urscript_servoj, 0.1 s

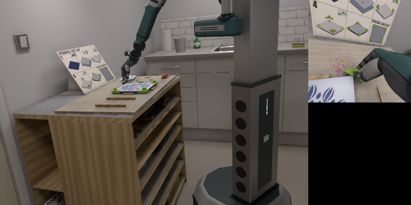R joints -30 71 80 -3 35, 604 345 897, -17 31 -94, 99 3 -17, 0, tips 15 35 125, 16 58 125, 7 44 66. Torso joints 842. Base. Camera -869 1216 1227, 77 -57 -28, -61 -79 -9
servoj([-0.5160, 1.2399, 1.4036, -0.0600, 0.6181])
rq_move(254)
set_thumb([0.015, 0.035, 0.125])
set_index([0.016, 0.058, 0.125])
set_middle([0.007, 0.044, 0.066])
set_torso([0.842])
set_base([0.000, 0.000, 0.0000])

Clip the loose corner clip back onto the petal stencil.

servoj([-0.5051, 1.2512, 1.4275, -0.1924, 0.6253])
rq_move(255)
set_thumb([0.016, 0.043, 0.122])
set_index([0.017, 0.050, 0.123])
set_middle([0.007, 0.044, 0.064])
set_base([0.000, 0.000, 0.0002])
